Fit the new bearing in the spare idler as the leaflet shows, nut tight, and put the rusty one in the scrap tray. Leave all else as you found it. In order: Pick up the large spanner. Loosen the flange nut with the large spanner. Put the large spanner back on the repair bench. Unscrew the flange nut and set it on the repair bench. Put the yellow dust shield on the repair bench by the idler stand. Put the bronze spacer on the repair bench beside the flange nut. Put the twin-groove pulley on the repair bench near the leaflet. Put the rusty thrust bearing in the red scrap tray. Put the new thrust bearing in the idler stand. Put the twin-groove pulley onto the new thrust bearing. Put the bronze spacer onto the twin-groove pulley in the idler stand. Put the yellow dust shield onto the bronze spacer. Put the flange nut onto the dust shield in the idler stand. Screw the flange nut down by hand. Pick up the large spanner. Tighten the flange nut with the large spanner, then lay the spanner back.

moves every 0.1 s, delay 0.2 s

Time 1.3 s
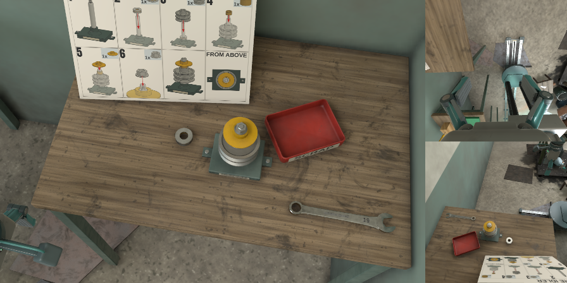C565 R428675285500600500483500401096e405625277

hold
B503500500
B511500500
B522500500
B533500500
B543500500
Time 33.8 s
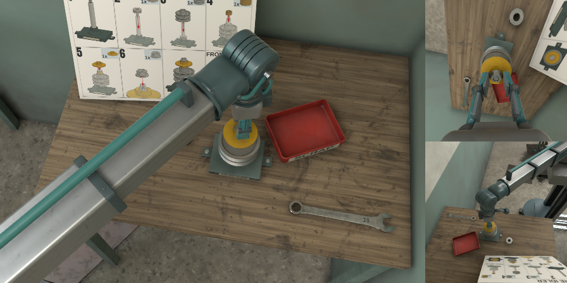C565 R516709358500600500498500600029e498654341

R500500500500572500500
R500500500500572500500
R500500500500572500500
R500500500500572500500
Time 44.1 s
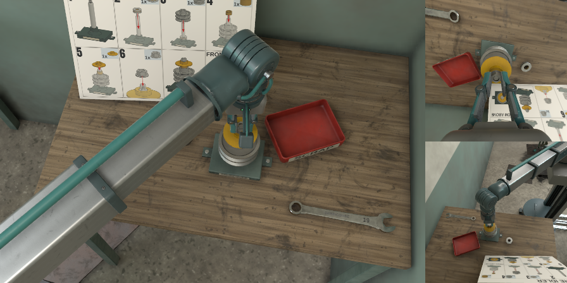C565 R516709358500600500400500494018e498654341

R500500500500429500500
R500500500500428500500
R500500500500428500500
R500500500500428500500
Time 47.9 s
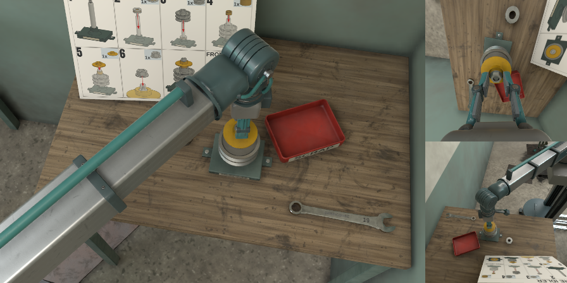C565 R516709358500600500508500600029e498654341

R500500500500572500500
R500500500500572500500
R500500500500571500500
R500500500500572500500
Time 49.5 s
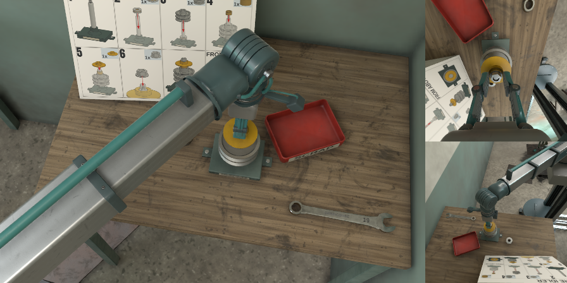C565 R516709358500600500472500404029e498654341

R500500500500570500500
R500500500500561500500
R500500500500549500500
R500500500500531500500
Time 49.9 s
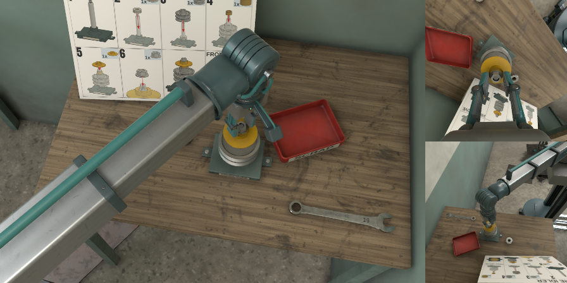C565 R516709358500600500411500455029e498654341

hold
hold
R500500500500501500485
hold
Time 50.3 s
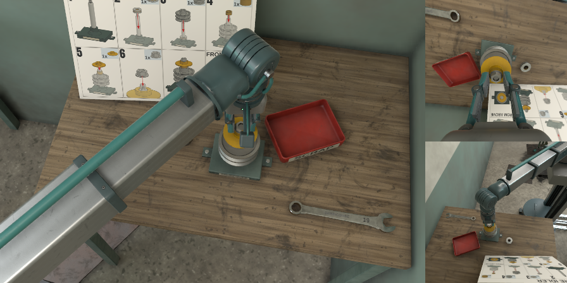C565 R516709358500600500400500498029e498654341

hold
hold
hold
hold
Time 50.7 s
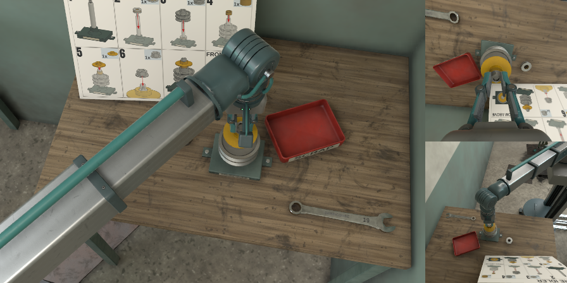C565 R516709358500600500400500499019e498654341

R500500500500477500500
R500500500500453500500
R500500500500436500500
R500500500500430500500
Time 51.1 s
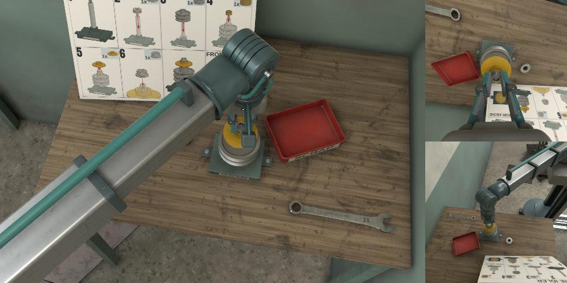C565 R516709358500600500401500487018e498654341

R500500500500429500500
R500500500500428500500
R500500500500428500500
R500500500500428500500
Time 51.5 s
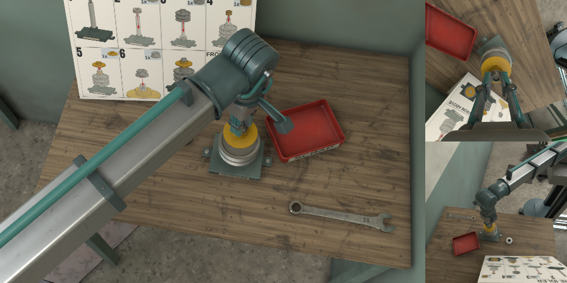C565 R516709358500600500441500419018e498654341

R500500500500428500500
R500500500500428500500
R500500500500428500500
R500500500500429501500
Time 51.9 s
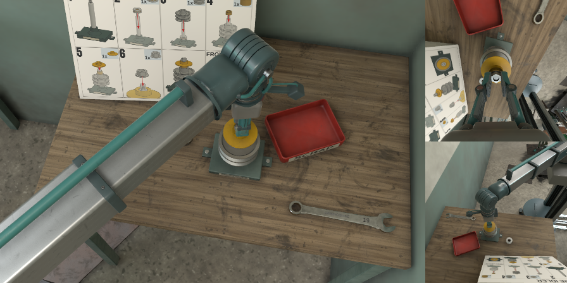C565 R516709358500600500520500402018e497653341

R500500500500429501500
R500500500500428500500
R500500500500428500500
R500500500500428500500
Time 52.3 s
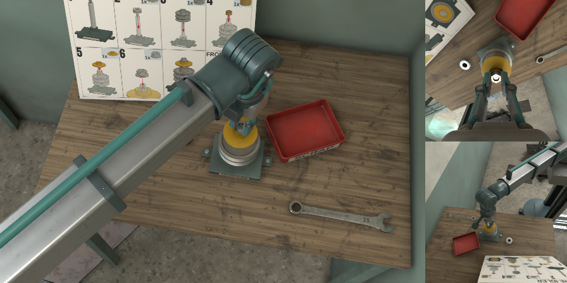C565 R516709358500600500586500449018e498653341

R500500500500428500500
R500500500500428500500
R500500500500428500500
R500500500500428500500
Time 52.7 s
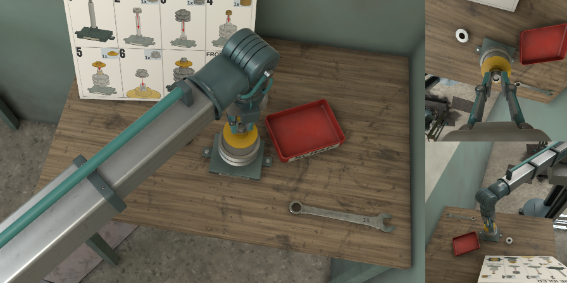C565 R516709358500600500596500530018e498653341

R500500500500428500500
R500500500500428500500
R500500500500429500500
R500500500500430500500
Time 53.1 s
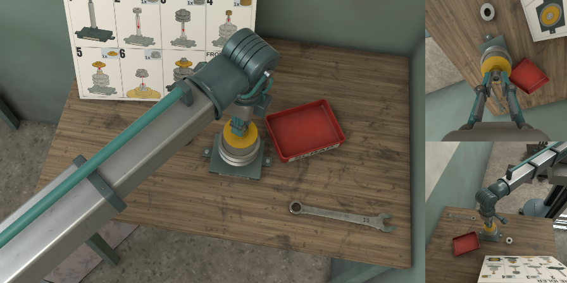C565 R516708358500600500542500591018e498653341

R500500500500439500500
R500500500500451500500
R500500500500469500500
R500500500500485500510
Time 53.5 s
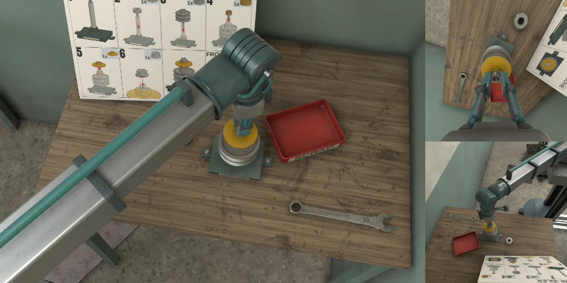C565 R516708358500600500467500594018e498653341

hold
hold
hold
R500500500500500500500
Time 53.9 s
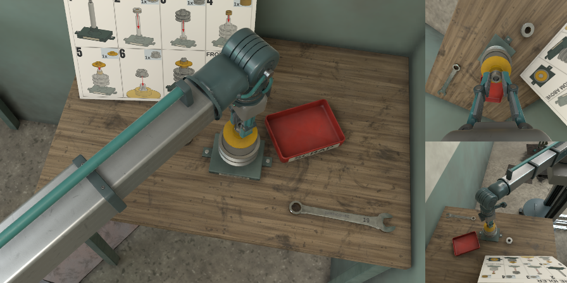C565 R516708358500600500449500586028e498653341

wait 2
R500500500500523500500
R500500500500546500500
R500500500500564500500
R500500500500570500500
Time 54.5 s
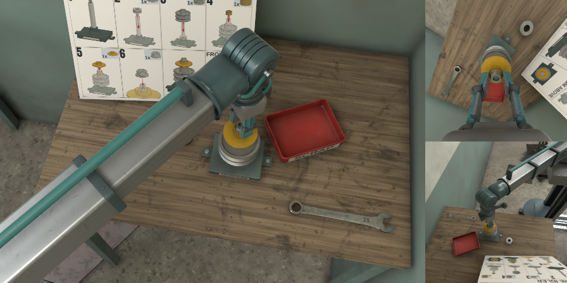C565 R516708358500600500460500592028e498653341

R500500500500571500500
R500500500500572500500
R500500500500572500500
R500500500500572500500
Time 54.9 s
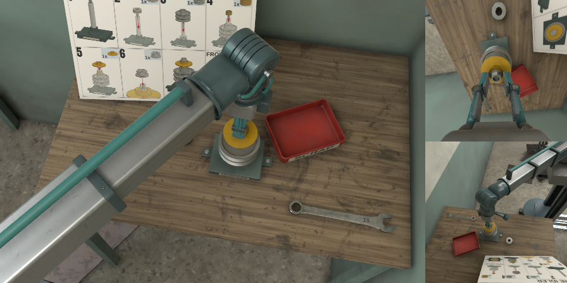C565 R516708358500600500538500593028e498653341

R500500500500572500500
R500500500500572500500
R500500500500571500500
R500500500500571500500
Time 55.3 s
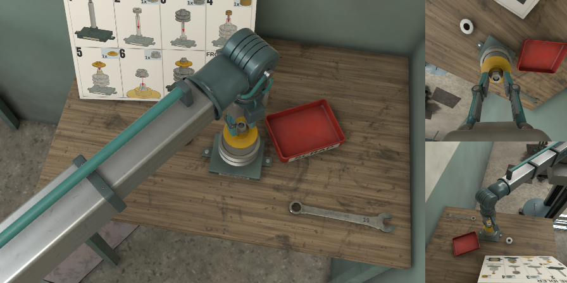C565 R516708358500600500594500534028e498653341

R500500500500572500500
R500500500500572500500
R500500500500572500500
R500500500500572500500
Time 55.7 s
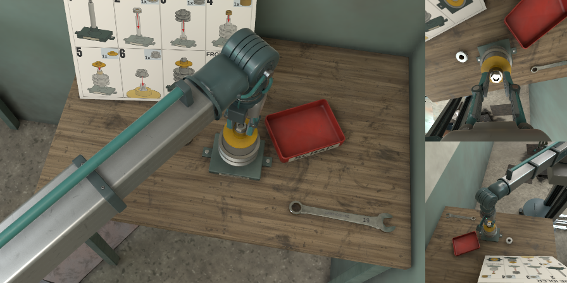C565 R516708358500600500588500453028e498653341

R500500500500572500500
R500500500500571500500
R500500500500571500500
R500500500500572500500
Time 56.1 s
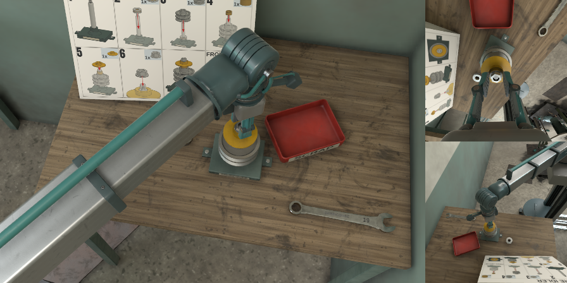C565 R516708358500600500524500403028e498653341

R500500500500572500500
R500500500500572500500
R500500500500572500500
R500500500500570500500
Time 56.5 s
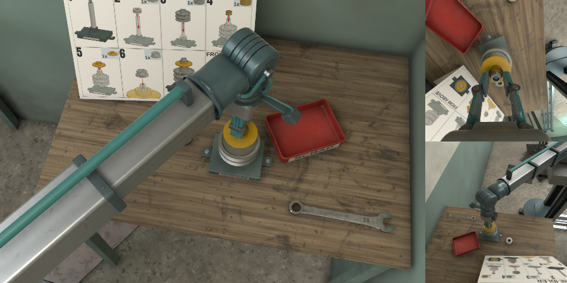C565 R516708358500600500444500417028e498653341

R500500500500561500500
R500500500500549500500
R500500500500530500500
R500500500500515500500
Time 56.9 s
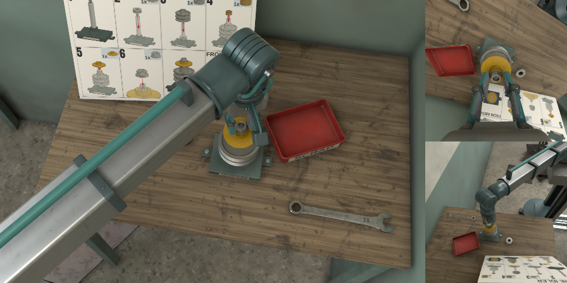C565 R516708358500600500402500479028e498653341

hold
R500500500500501499485
hold
hold
